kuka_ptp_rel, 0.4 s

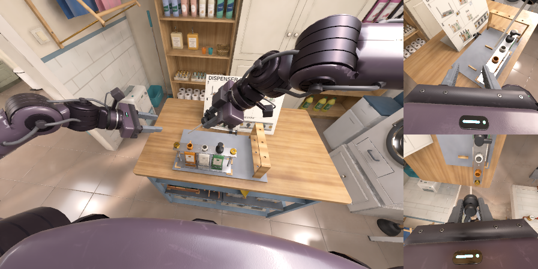R joints 135 38 -114 122 -37 22 92, 423 30 1210, 15 57 -81, -97 -5 -22, 31. L joints 123 102 -118 133 -46 14 -111, 444 223 1143, 50 -63 -59, -83 -54 -13, 50. Torso joints 808. Base. Camera 129 12 1512, 61 8 -79, 13 -99 0

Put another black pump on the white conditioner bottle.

R: PTP_REL {A1 6.92, A2 -11.28, A3 -3.52, A4 -6.39, A5 -2.36, A6 9.34, A7 -30.89}
R: GRIP(0.3)
L: PTP_REL {A1 -1.58, A2 3.55, A3 1.54, A4 -1.39, A5 -2.98, A6 -5.14, A7 8.96}
